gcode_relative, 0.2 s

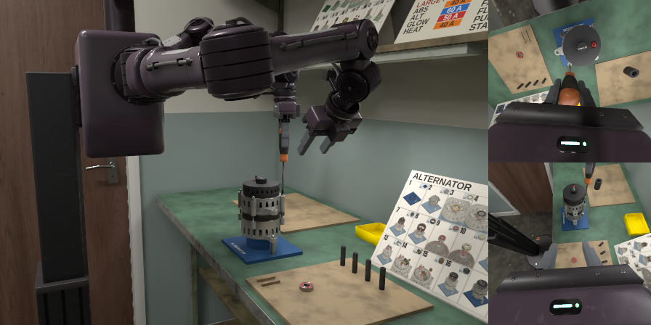R 431 -270 366, 0 71 -71, 100 0 0, 50. L 513 14 343, 0 0 -100, 32 95 0, 33. Base. Camera -87 -1055 494, 40 90 -17, 91 -40 0

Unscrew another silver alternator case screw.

T2 G91 G1 X0.8 Y0.4 Z4.0 A0.1 B-0.1 C-1.0 S23.2
